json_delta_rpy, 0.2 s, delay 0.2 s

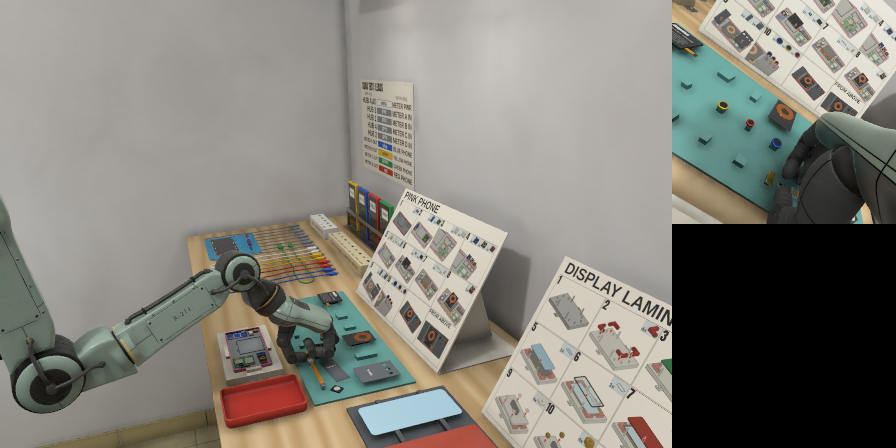R 524 269 6, 2 1 -100, 96 28 2, 3, tips 22 40 129, 24 72 130, 8 52 89, -14 49 80. Camera 619 -724 603, -3 96 -29, 100 1 -5

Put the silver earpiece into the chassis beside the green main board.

{"arm": {"grip": 0.00, "thumb": {"thumb_x": 0.1, "thumb_y": 5.0, "thumb_z": 0.3}, "index": {"index_x": 0.1, "index_y": -4.1, "index_z": 0.9}}}
